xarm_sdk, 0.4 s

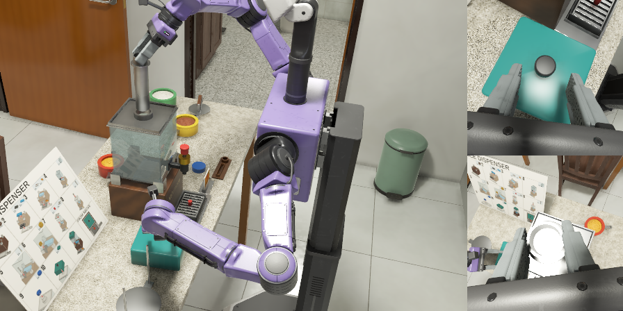R 498 69 549, 56 32 -76, 50 -86 0, 41. L 367 297 123, 22 -60 -77, -94 -34 0, 56. Base. Camera -56 1389 1206, 16 -80 -57, -97 -23 5
right.set_servo_cartesian([498.1, 69.0, 548.9, 179.7, -40.2, 30.3])
right.set_gripper_position(369)
left.set_servo_cartesian([367.3, 296.6, 123.0, 179.9, -39.9, -70.1])
left.set_gripper_position(506)
base.move(0.0, 0.0, 0.0)

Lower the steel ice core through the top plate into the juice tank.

right.set_servo_cartesian([496.8, 69.7, 538.7, 179.7, -40.2, 30.3])
right.set_gripper_position(278)
left.set_servo_cartesian([367.0, 296.4, 123.2, 179.9, -39.9, -70.1])
